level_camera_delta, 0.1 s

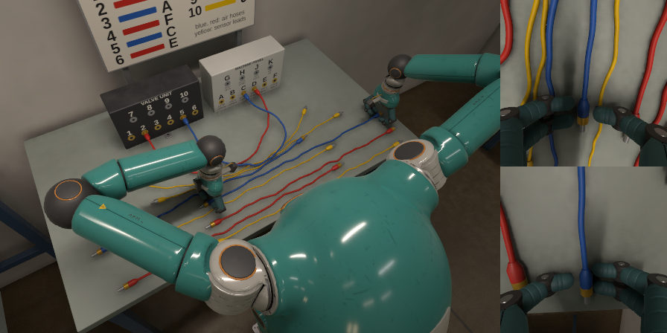R 476 850 792, 6 100 6, -53 -2 85, 21, tips 0 -19 129, 12 18 130, -12 19 131. L -89 841 441, -6 100 -5, 56 0 -83, 20, tips 0 19 129, 12 -18 130, -12 -18 131. Base. Camera 850, 2 83 56, 100 -3 0

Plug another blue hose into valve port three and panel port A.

R500501499500500500501t500499501i500501502m500500500 L500505500500500500500t500500500i500500500m500500499 B500500500
